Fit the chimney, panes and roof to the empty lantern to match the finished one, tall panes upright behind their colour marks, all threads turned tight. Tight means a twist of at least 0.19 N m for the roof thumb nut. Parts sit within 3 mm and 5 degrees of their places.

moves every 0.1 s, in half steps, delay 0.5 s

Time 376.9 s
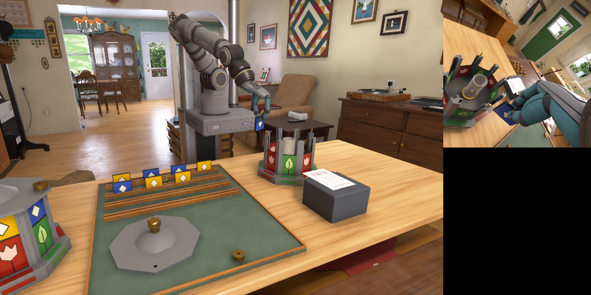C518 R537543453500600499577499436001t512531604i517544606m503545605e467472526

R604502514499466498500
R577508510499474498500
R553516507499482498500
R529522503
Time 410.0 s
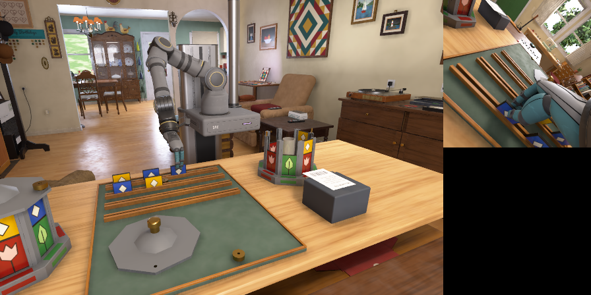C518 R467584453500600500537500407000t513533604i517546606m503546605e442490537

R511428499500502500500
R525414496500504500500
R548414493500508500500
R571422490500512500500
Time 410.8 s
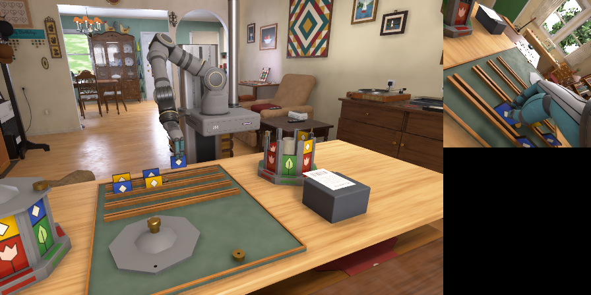C518 R468574453500600500536500407000t512533604i517546606m503546605e443485541

R641442482498526501500
R641440482497526499500
R641440482497526499500e607474499
R641442482497526499500e583488496
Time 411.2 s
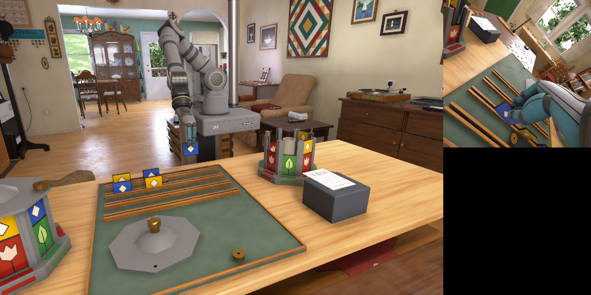C518 R481563451500600500528500404000t512533604i517546606m503546605e456472539

R644444482497528499500e562498486
R644448482497528499500
R646454481497528499500
R646464481497528499500
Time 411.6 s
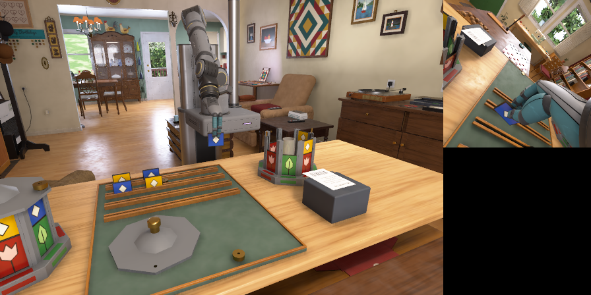C518 R502555449499600500515500401000t512533604i517546606m503546605e480461536

R638478483497526499500
R625488485497524499500
R605498486498520501500
R585504490498516501500
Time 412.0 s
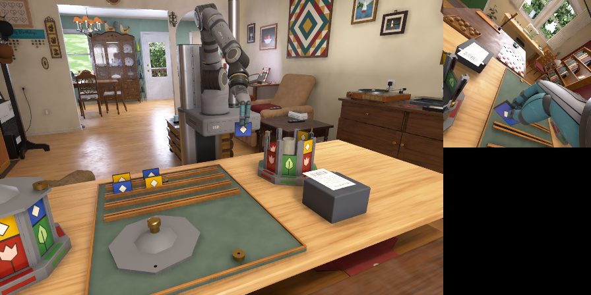C518 R523546447499600499501499400000t512533604i517546606m503546605e491460534

R559518492
R536530495499506498500
R517534498
R506532499
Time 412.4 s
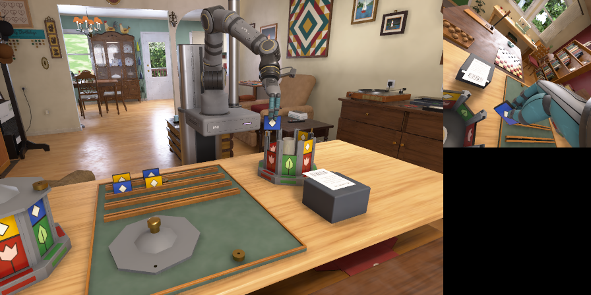C518 R545542444499600498487498401000t512533604i517546606m503546605e499464526

R502522499
R500512500500500500500
hold
hold
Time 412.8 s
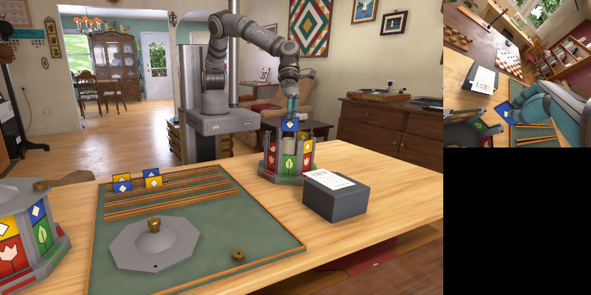C518 R556543443499600497480497402000t512533604i517546606m503546605e505469520

hold
hold
hold
R497498499
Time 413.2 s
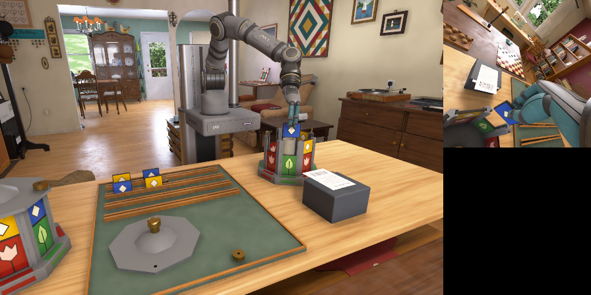C518 R557548443499600497479497402000t512533604i517546606m503546605e507470519

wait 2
R498504501
R498508501503498501500
R498512501
R498512501
R500512500
R500512500
R500514500
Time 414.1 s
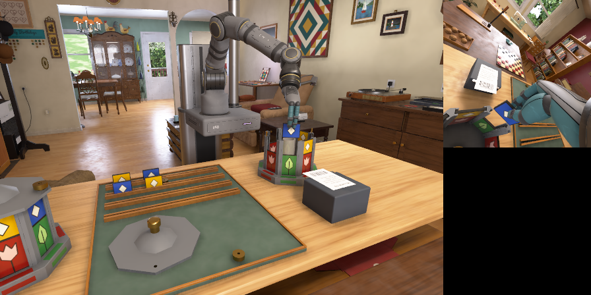C518 R557548443499600497479497402000t512533604i517546606m503546605e507470519

R500512500
R498510501
hold
hold
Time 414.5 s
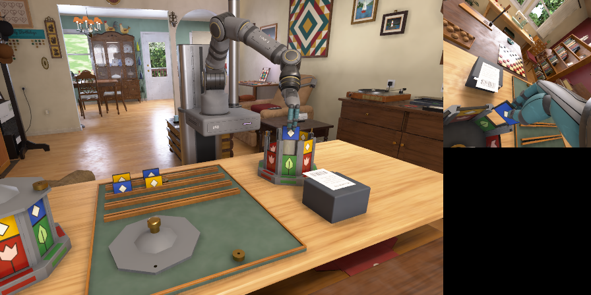C518 R557550443499600498480498402000t512533604i517546606m503546605e507471518

R499500498
hold
R499498498
hold
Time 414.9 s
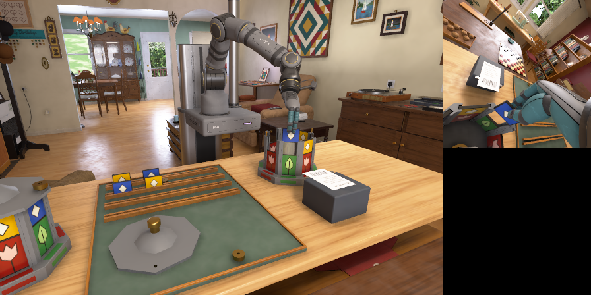C518 R557552443499600499480498402000t512533604i517546606m503546605e507471517

R497504499
R498512501e496506493
R500526500
R500536500
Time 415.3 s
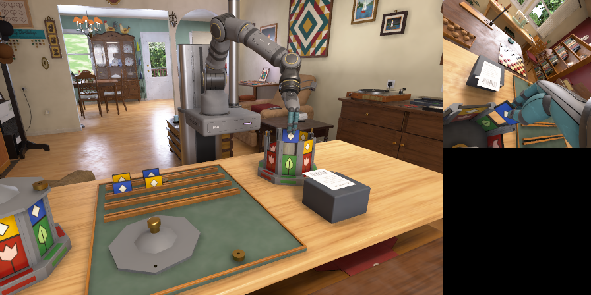C518 R557552443499600499480498402000t512533604i517546606m503546605e507472517

R500542500
R500544500t501509497i500493498m500498500
R497536499t500503499i500498499m500499500
R497528499t500499500i500501500m500501500
R497518499t500499500
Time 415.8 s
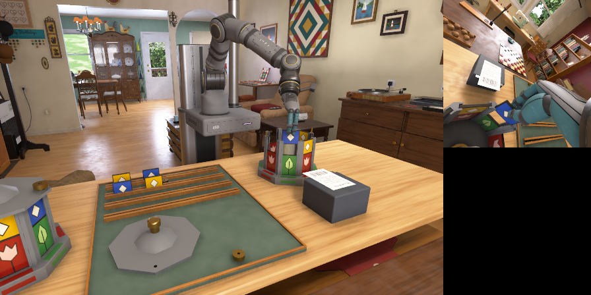C518 R557554443499600499480498402000t512533604i517546606m503546605e507472517

Rt500498500i500502500m500502500
Rt500498500i500502500m500503500
Rt500494500i500506500m500506500
Rt500494500i500507500m500506500
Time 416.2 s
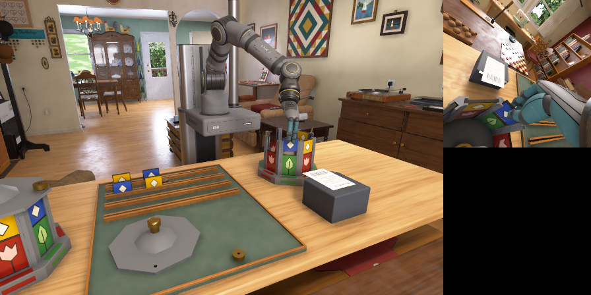C518 R557560443499600499480498402001t512533604i518546606m503547606e508475515

hold
R500498500
Rt501499500
R500490500
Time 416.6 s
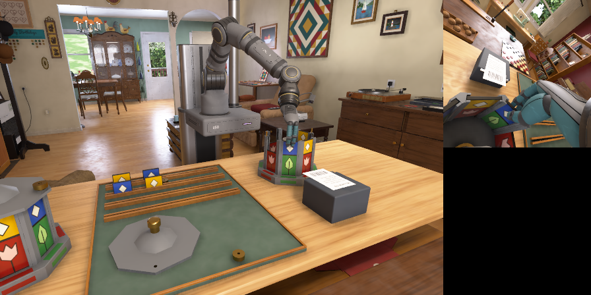C518 R557562443499600499480498402006t512530605i518548606m503549605e509475514

R500480500
R497462499
R496446500
R486436498500498500500
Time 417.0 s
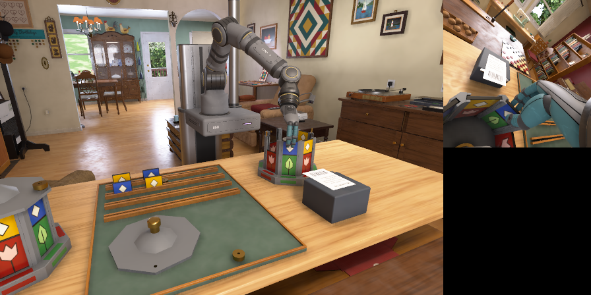C518 R557562443499600499480498402017t512525605i518555606m503555605e509475514

R471436497500496500500
R449450492500492500500
R428468492500488500500
R401488488500484500500e445472528
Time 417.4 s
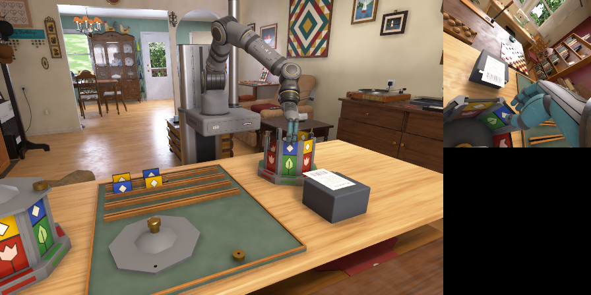C518 R557559443499600498480498402018t513524605i518555606m503555605e508474515

R381504487500482500500
R364516484502480499500
R356526486502478499500
R353532485503478501500
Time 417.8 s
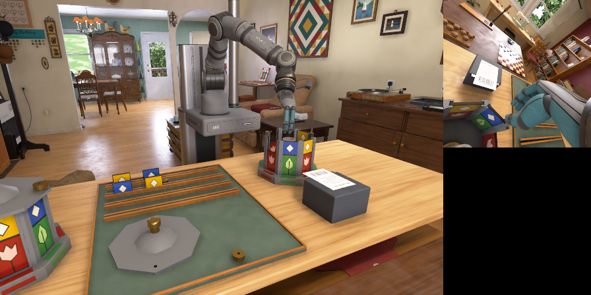C518 R552550443499600498483498402018t513524605i518555606m503555605e505470519

R353536485500476500500
R352538484500476500500
R352538484500478500500
R350538485500478500500e390534496
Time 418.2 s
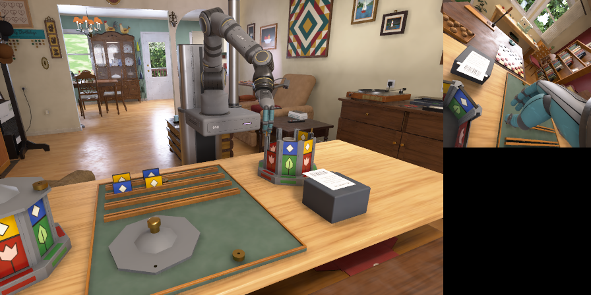C518 R535551440499600498492498400018t513524605i518555606m503555605e497466523

R350538485500478500500
R350538485500478500500
R350538485500478500500
R352538484500476500500
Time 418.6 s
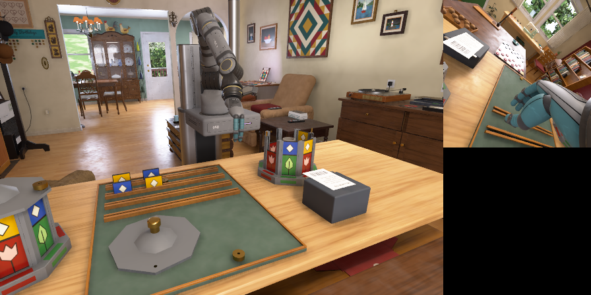C518 R513556438499600499505499400018t513524605i518555606m503555605e487465525

R352536484500476500500
R358536485500478500500
R367534487500480500500
R385532490500482500500
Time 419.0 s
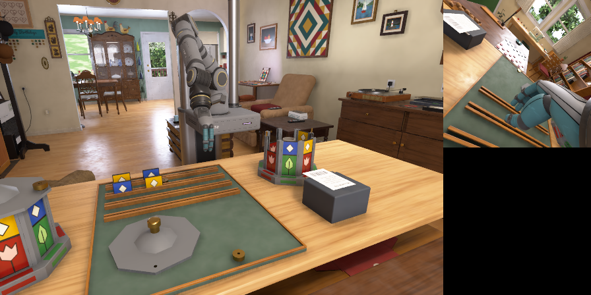C518 R490562435499600500516500401018t513524605i518555606m503555605e470471524

R403530491500484500500
R429532494500488500500e471572504
R454536494
R476536497
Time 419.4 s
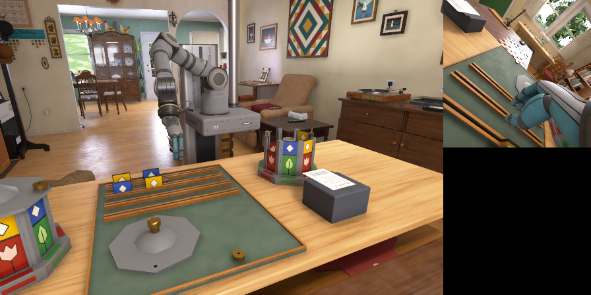C518 R468568433500600500528500404018t513524605i518555606m503555605e449487527

R490532498
R497522499
hold
hold
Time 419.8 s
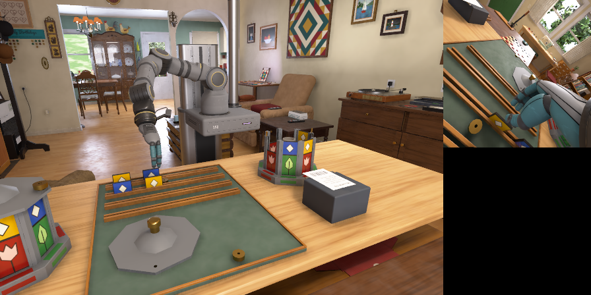C518 R453573431500600500536500407018t513524605i518555606m503555605e441501529

hold
hold
hold
hold
